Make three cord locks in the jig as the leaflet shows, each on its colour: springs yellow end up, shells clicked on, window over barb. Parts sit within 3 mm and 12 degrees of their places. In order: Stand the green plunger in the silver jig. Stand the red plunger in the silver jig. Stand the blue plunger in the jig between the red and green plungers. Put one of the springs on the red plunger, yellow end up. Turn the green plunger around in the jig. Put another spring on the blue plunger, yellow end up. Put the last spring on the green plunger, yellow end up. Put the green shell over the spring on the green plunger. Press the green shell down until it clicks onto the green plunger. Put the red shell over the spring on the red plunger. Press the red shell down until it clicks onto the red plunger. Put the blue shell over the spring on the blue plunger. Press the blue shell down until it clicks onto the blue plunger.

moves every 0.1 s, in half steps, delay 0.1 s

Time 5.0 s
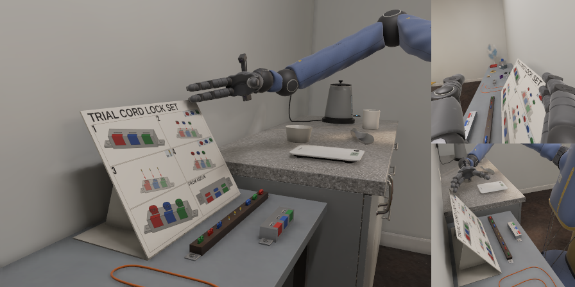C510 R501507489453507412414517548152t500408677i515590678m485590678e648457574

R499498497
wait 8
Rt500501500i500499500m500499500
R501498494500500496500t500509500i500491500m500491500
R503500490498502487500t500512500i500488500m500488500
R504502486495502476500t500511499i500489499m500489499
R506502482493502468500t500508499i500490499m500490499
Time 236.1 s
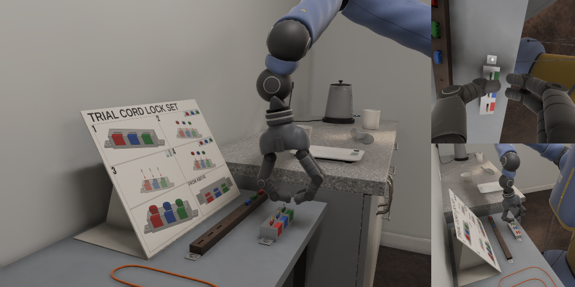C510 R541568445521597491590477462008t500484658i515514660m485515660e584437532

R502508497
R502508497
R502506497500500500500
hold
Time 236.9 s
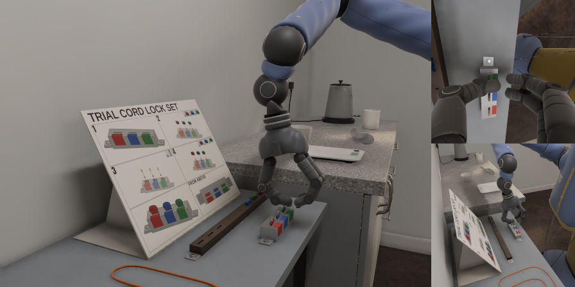C510 R542570445523597488586474457008t500484658i515514660m485515660e583441535

hold
R501492498
R500486500
R490484513502500504500
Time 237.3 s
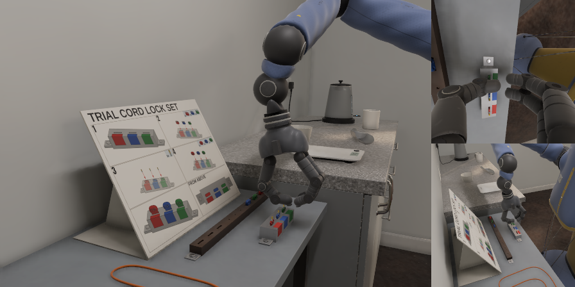C510 R542569445523597488586474457008t500484659i515514660m485515660e584441535

R480488530505500508500t500497500i500503500m500503500
R470492547509500517500e527478509
R462494561512500523500e534476513
R458496571514500527500e536480517
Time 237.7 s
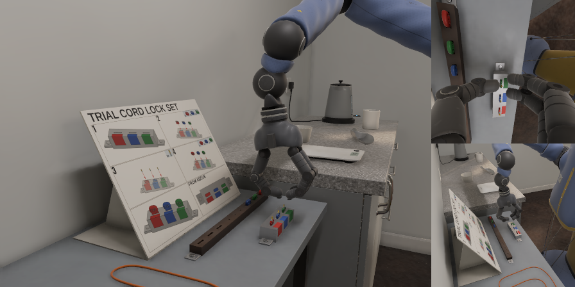C510 R536568453514599493588484456013t500481659i515516660m485517660e587437536

R456498571514500527500e535486519
R457500570515500530500e534490520
R461504563517500531500e528496519
R469514549513500522500e515508518
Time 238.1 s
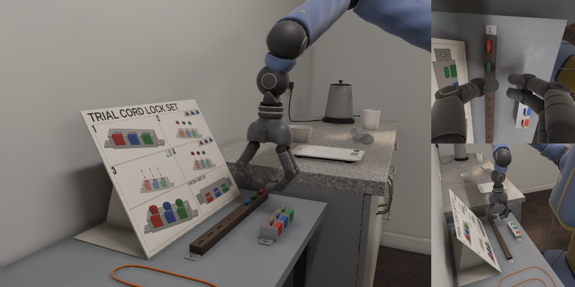C510 R527568469494600503589506455014t500481659i515517660m485517660e595434540

R477524535e503518515
R487524518
R495518504
hold
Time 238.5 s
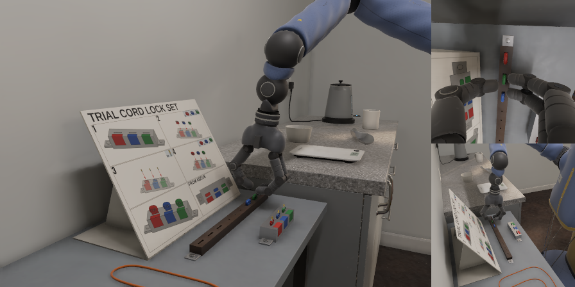C510 R522573476488599506589513456014t500481659i515517660m485517660e596436542

hold
hold
hold
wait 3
R501502498
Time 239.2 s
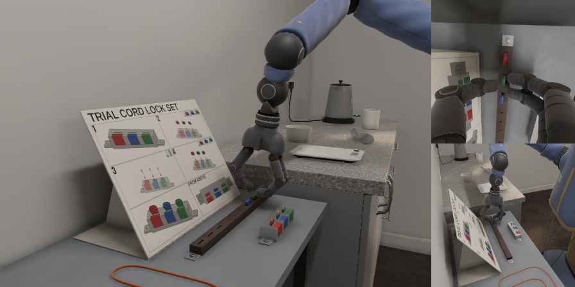C510 R522573476488599507589514456014t500481659i515517660m485517660e596437542

R501508498
R501510498
R499510497
R499510497
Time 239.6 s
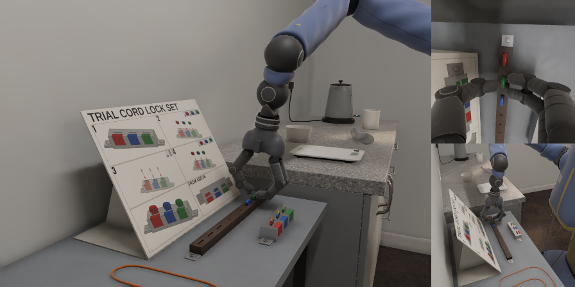C510 R522575476488599507589514456014t500481659i515517660m485517660e595438542

R500508496
R502504497
R501502498
hold
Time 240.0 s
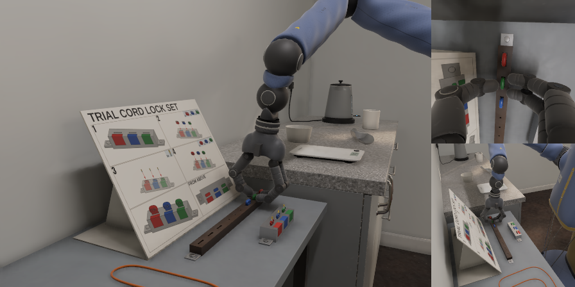C510 R523577476488599507589514456014t500481659i515517660m485517660e594439543

hold
Rt500506500i500496500m500496500
Ri500495500m500495500
Rt500506500
Rt500504500i500495500m500495500
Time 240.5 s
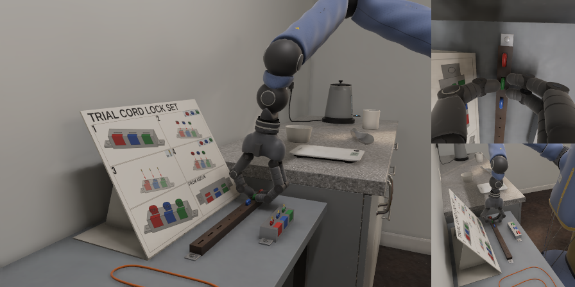C510 R523577476488599506589514456007t500485659i515515660m485515660e594439543

Rt500504500i500495500m500495500
Ri500495500m500495500
Rt500500499i500500499m500500499
Rt500504497i500497498m500498498
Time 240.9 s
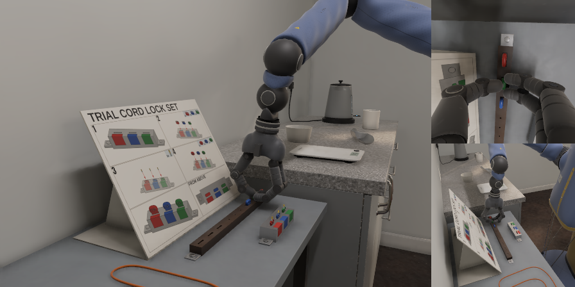C510 R523577476488599506589514456000t500488660i515511661m485511660e594439543

Rt500507494i500495496m500495496
Rt500508495i500494497m500494497
Ri500493497m500493497
hold
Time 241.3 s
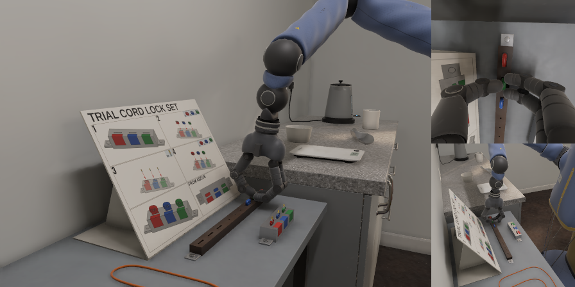C510 R522577476488599507589514456000t500488658i515511660m485511660e594439543

hold
R499496497i500493496
R499494497
R499488497
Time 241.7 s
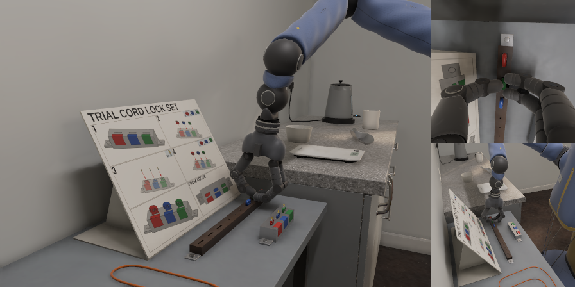C510 R522577476488599507589514456000t500488659i515511660m485511660e594439543

R502482497
R504470493
R506460485498500499500e515474495
R514456469495500492500
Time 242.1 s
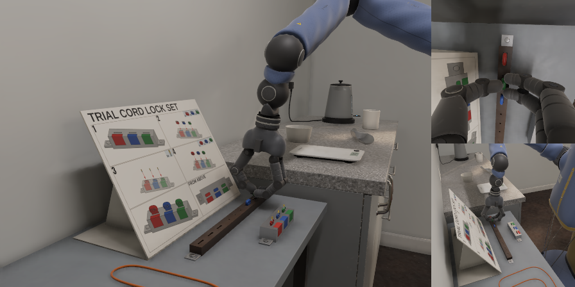C510 R523573476488599507589514456000t500488659i515511660m485511660e596437542

R522462448493500484500
R529478431492500479500
R533490424488500477500
R535496425486502476500e468516483
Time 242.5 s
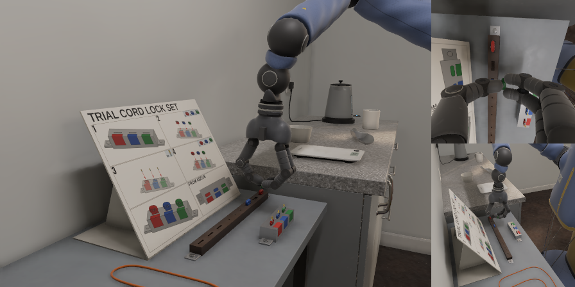C510 R527566466497600502589503455000t500488659i515511660m485511660e594432538

R532500433486502476500e466518482
R527504442491500481500
R520510454494500487500
R512512472
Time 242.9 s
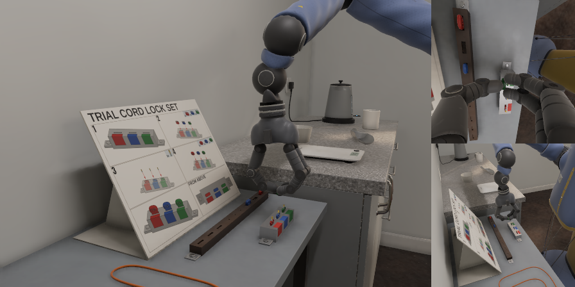C510 R535566452513599494588486455000t500488659i515511660m485511660e587435534

R505510487
R503506495
hold
hold
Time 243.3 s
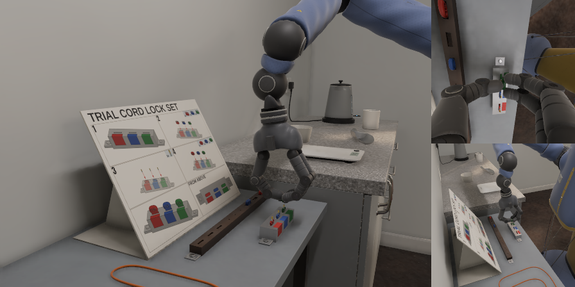C510 R536569448516598492588483455000t500488659i515511660m485511660e585438534

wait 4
R499500497
R500502500
R500502500
R501502498
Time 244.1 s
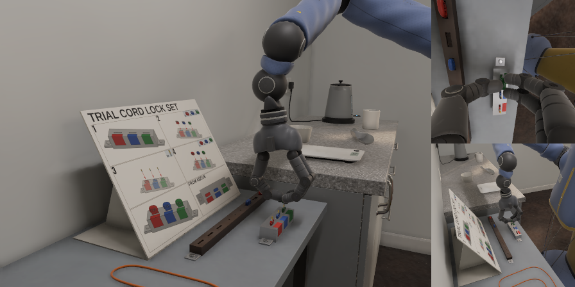C510 R536569448516598492588482455000t500488659i515511660m485511660e585438534

R499502497
R499502497
R499502497
R501502498
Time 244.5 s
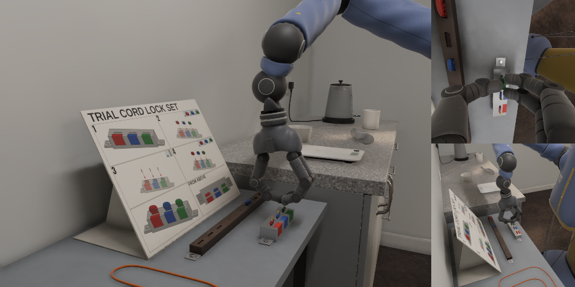C510 R536570448516598492588482455000t500488659i515511660m485511660e584439534

R501502498
R499504497
R499504497
hold
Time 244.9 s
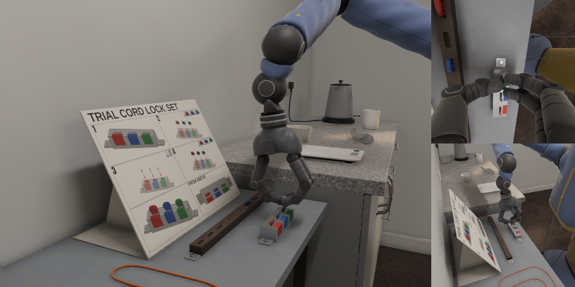C510 R536571448516598492588482455000t500488659i515511660m485511660e584439534

R501500498
hold
R499502497
hold
hold
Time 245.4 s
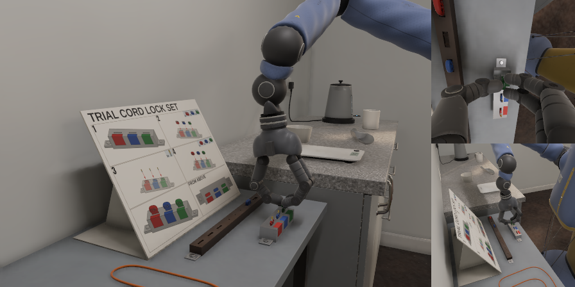C510 R536572448516598492588483455000t500488659i515511660m485511660e584440534

R502500497
hold
R499498497
hold
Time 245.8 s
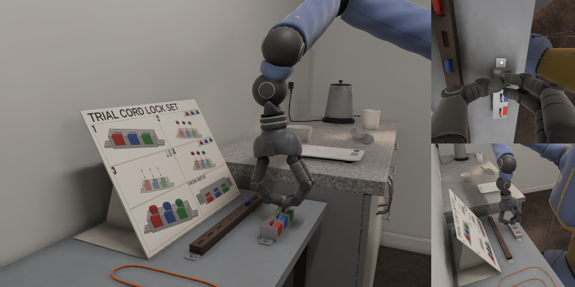C510 R536572448515598492588483455000t500488659i515511660m485511660e583440534

hold
R501498498
Rt500507496i500492495
hold
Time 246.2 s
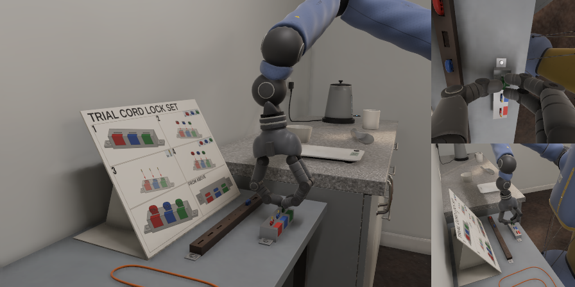C510 R536572448516598492588483455000t500488659i515511660m485511660e583440534

hold
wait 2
R502500497
hold
hold
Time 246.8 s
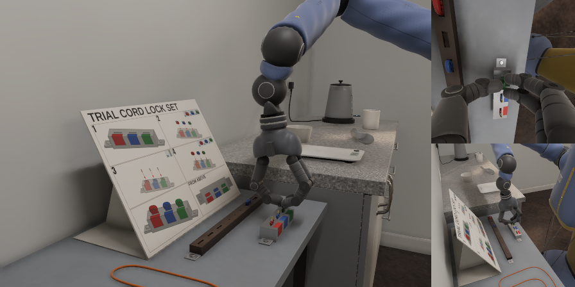C510 R536572448516598492588483455000t500488659i515511660m485511660e583440534

hold
hold
R498498499
hold
hold
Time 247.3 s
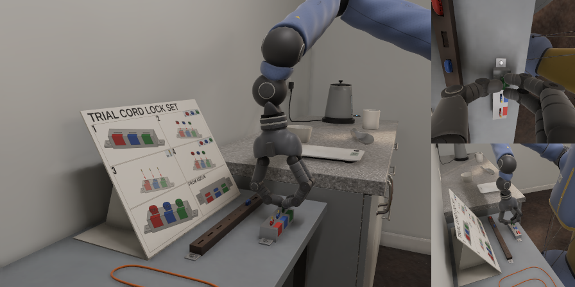C510 R536572448516598492588483455000t500488659i515511660m485511660e583440534

hold
R502498497
hold
R501500498
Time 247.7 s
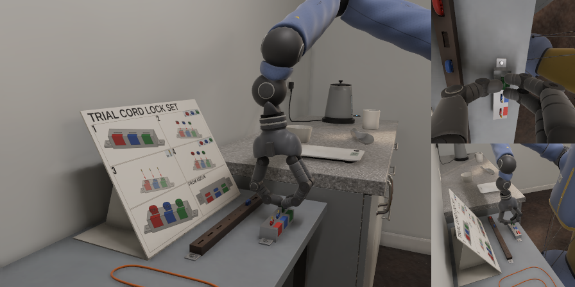C510 R536572448516598492588482455000t500488659i515511660m485511660e583440534

hold
R499500497
R500500496
R500502496
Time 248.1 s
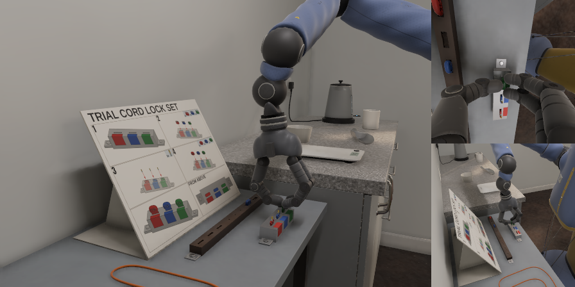C510 R536572449516598492588483455000t500488659i515511660m485511660e583440534

Rt500507497m500493496
hold
hold
R501498498t500504498i500496497m500496497
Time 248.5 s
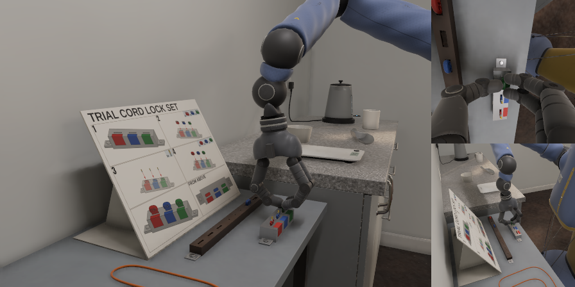C510 R536573448516598492588483455000t500488659i515511660m485511660e583441534

Rt500500499i500499500m500499500
Rt500498500i500501500m500501500
Rt500497500i500503500m500503500
Rt500496500i500505500m500505500
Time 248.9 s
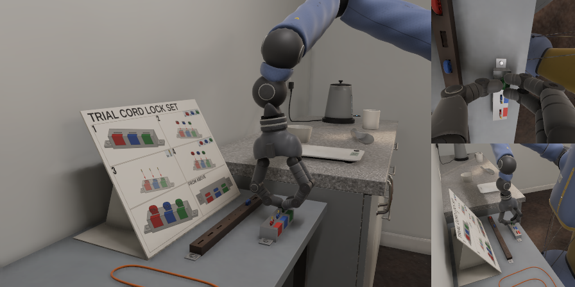C510 R536573448515598492588483455001t500487659i515511660m485511660e583441534

Rt500495500i500506500m500506500
hold
hold
hold
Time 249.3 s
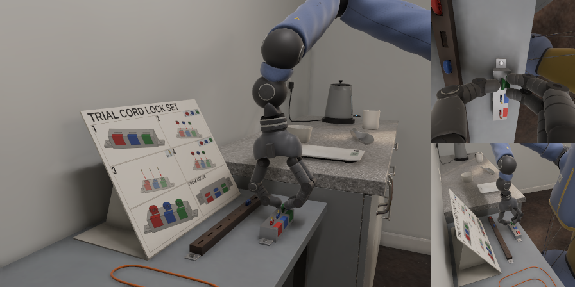C510 R536573448516598492588483455012t500482659i515516660m485516660e583441534

hold
R499496497
R499490497
R502484497
R507476492
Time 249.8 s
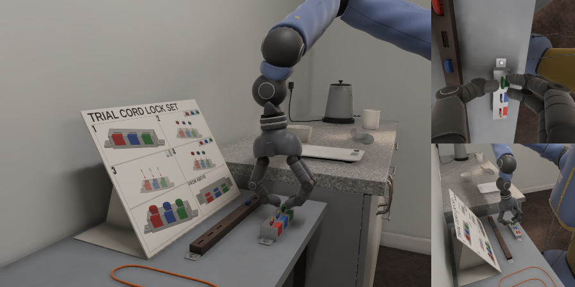C510 R536572448516598492588483455013t500482659i515517660m485517660e583440534

R514476488
R524486484500498500500
R525498485
R518504490
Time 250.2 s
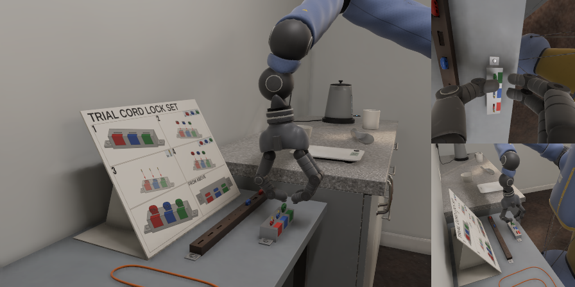C510 R540568446515598492588483456013t500482659i515517660m485517660e585438534

R510504492
R503502495
hold
hold
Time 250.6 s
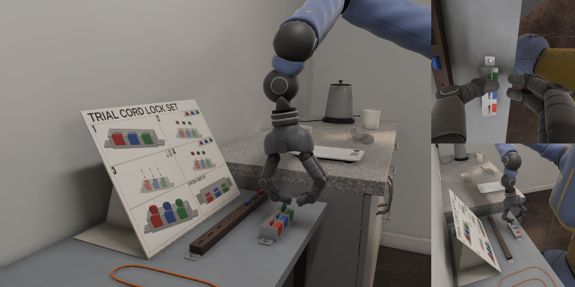C510 R542569445516598492588483456013t500482659i515517660m485517660e585439535

hold
R499502497
R499506497
R501508498
R501510498t500499500
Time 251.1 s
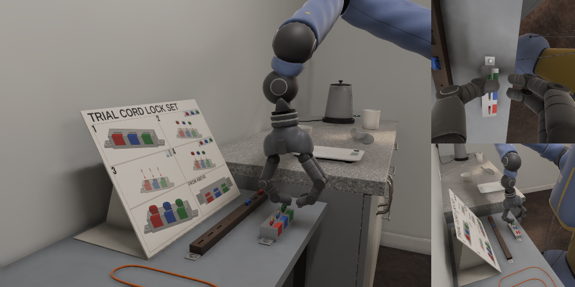C510 R542570445515598492588483456013t500482658i515517660m485517660e584439535

R501512498
R501514498t500497502
R502516497t500496504
R502520497t500495505e493510500
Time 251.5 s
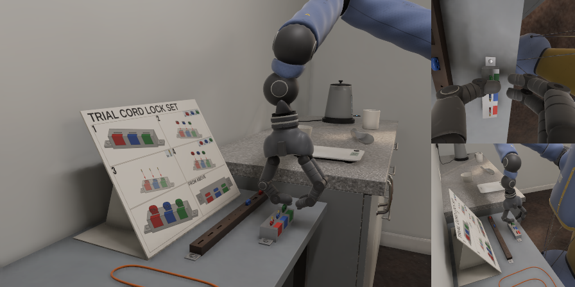C510 R542571445515599492588483456010t500485655i515517660m485517660e584440535

R502522497t500494506e491512499
R502498497500500500500t500492508e501506503
R502496497499500497500t500490510
R502502497t500492507
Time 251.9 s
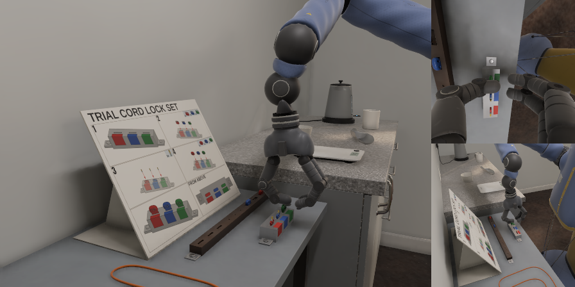C510 R541571445513599493588485456013t500482658i515517660m485517660e584439534

hold
hold
Rt500493505
hold
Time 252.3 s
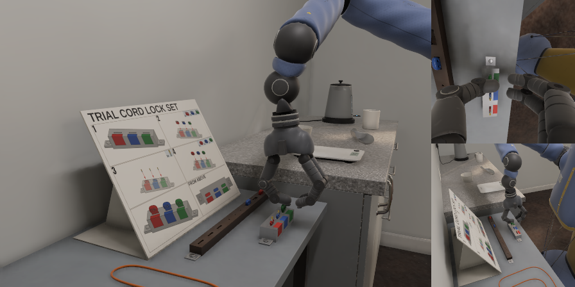C510 R542570445514599493588484456013t500482659i515517660m485517660e584439535

R501506498
R502500497
R500492500t500493505
R492492521502500501500
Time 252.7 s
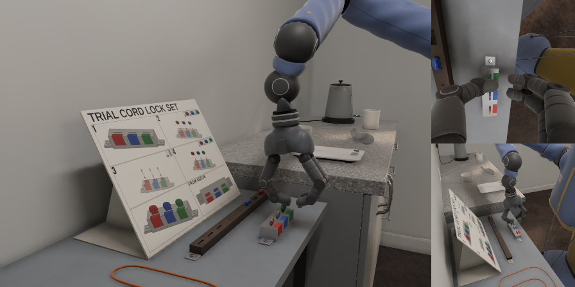C510 R542570445514599492588484456016t500479661i515517660m485517660e585439535

R485494545505500508500
R478494568506500513500t500499500
R473496581509500517500t500502498e548488533
R469498588509500519500t500505496e551488532
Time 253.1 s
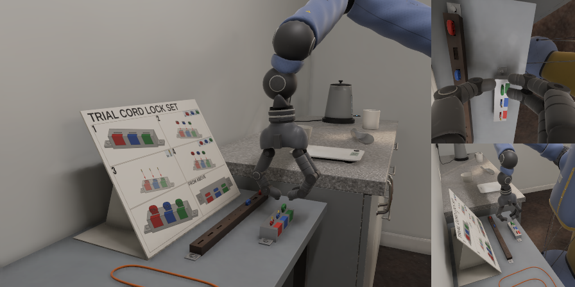C510 R538569457508600496589491455020t500475663i515517660m485517660e590437538

R468500590511500521500t500505496
R469500591513500522500t500504497
R471502585513500522500
R475512569509500517500
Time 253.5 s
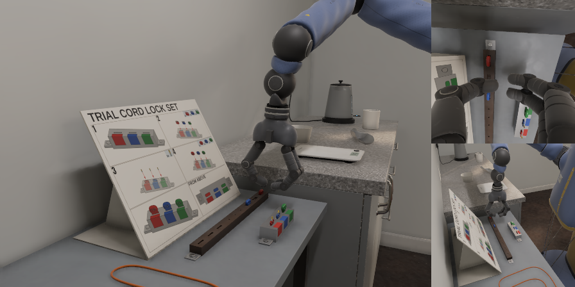C510 R531569477493600503589507455015t500480659i515517660m485517660e601436546

R483522548e517518522
R492524525502500504500
R496518507503500502500
R499510497
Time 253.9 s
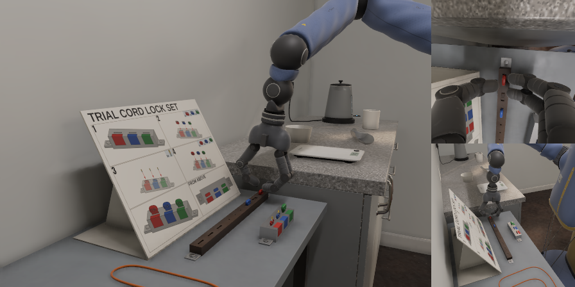C510 R527574486488599505589513456014t500481659i515517660m485517660e606439550

hold
hold
hold
hold
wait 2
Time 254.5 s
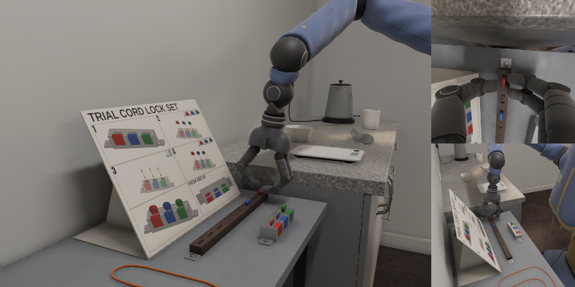C510 R527575486488599506589514456014t500481659i515517660m485517660e605440550

R501496498
R504496498
R502502497
R501508498
R499510497
